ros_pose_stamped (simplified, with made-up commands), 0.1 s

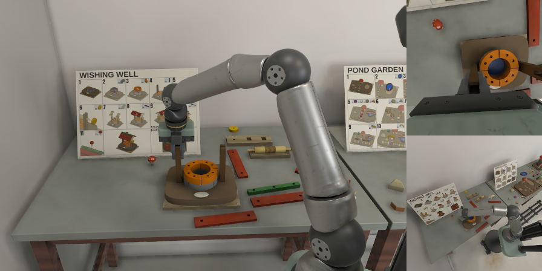R 556 -180 1042, 7 -12 -99, -88 -48 -1, 17. Camera 71 585 1611, 40 -78 -48, -89 -45 -1
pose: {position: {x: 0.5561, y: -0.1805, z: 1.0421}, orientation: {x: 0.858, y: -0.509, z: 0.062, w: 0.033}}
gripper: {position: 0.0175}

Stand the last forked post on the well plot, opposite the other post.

pose: {position: {x: 0.5561, y: -0.1805, z: 1.0371}, orientation: {x: 0.858, y: -0.509, z: 0.062, w: 0.033}}
gripper: {position: 0.0074}
